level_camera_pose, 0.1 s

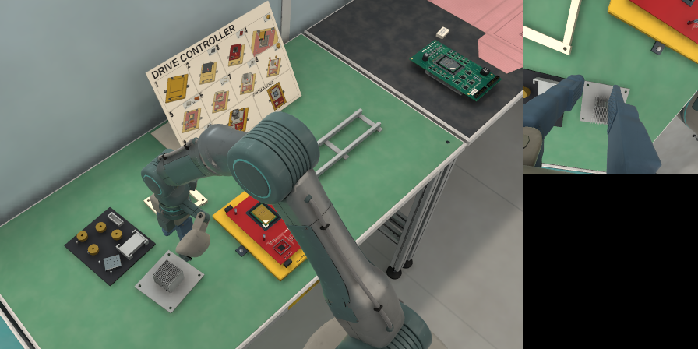R -171 1187 698, 6 100 -4, 76 -8 -64, 43. Base. Camera 1273, 0 80 60, 100 -1 0
R457797424506600496576492436043 B500500500

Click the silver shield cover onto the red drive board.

R443798422509600497594491466043
